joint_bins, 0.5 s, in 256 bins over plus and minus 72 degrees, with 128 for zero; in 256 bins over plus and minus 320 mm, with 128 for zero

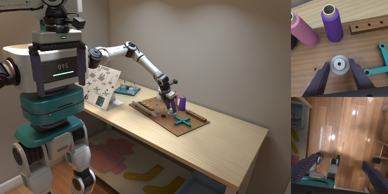R joints 151 28 -122 87 -39 97 -133, 410 -162 458, 0 0 -100, 0 -100 0, 128. L joints 55 97 -86 91 -115 52 -96, 320 707 45, 12 40 -91, 96 -28 1, 54. Torso joints 399. Base. Camera 985 -501 701, -55 74 -39, 78 62 6

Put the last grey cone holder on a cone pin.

128 128 128 128 128 128 128 255 127 126 127 126 127 126 129 108 128 128 128 128
